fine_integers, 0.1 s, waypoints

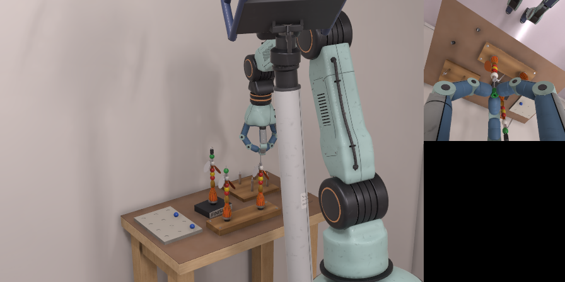R 415 -86 199, 0 0 -100, 1 100 0, 9, tips 0 -13 132, 11 6 132, -11 6 132. Base. Camera -991 1041 937, 77 -53 -36, -57 -82 -2
41543,-8629,19910,-209,-31393,-8,926,0,-1270,13188,1097,609,13212,-1099,623,13193,0,0,0

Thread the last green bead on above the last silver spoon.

41544,-8629,19310,-70,-31422,35,0,0,-1080,13062,701,358,12929,-754,417,12974,-35,-35,-2
